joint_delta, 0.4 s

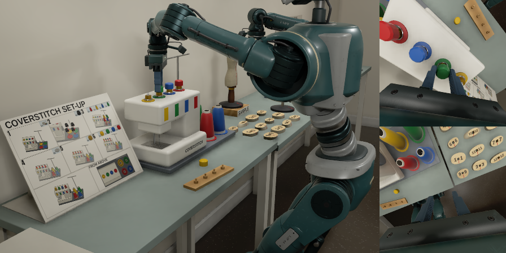R joints 101 75 -83 121 -79 103 -123, 361 -323 299, 1 0 -100, -18 -98 0, 46. L joints 112 10 -116 64 -61 81 73, 558 61 275, 0 0 -100, -45 90 0, 31. Torso joints 378. Base. Camera -335 1295 599, 50 -81 -30, -85 -53 0

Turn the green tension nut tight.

R501500501500501501500500 L478512546505458521012469 B500500500
